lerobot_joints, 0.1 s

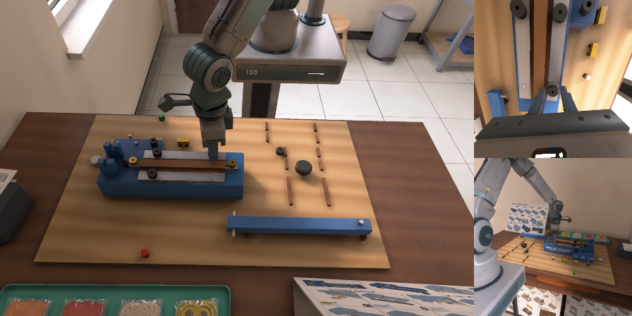R joints -8 39 -38 110 34 42 31, 508 -169 98, 0 0 -100, -99 -16 0, 30. Torso joints 531. Base. Camera 978 -125 646, -63 2 -77, 0 100 3
{"j1.pos": -8.2, "j2.pos": 38.9, "j3.pos": -37.5, "j4.pos": 110.3, "j5.pos": 34.4, "j6.pos": 42.5, "j7.pos": 31.3, "grip.pos": 27, "t1.pos": 530.6, "forward.pos": 0.0, "left.pos": 0.0, "turn_left.pos": 0.0}

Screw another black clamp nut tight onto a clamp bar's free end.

{"j1.pos": -2.9, "j2.pos": 36.7, "j3.pos": -30.3, "j4.pos": 110.3, "j5.pos": 27.7, "j6.pos": 40.3, "j7.pos": 8.5, "grip.pos": 27, "t1.pos": 530.5, "forward.pos": -0.1, "left.pos": 0.0, "turn_left.pos": 0.0}
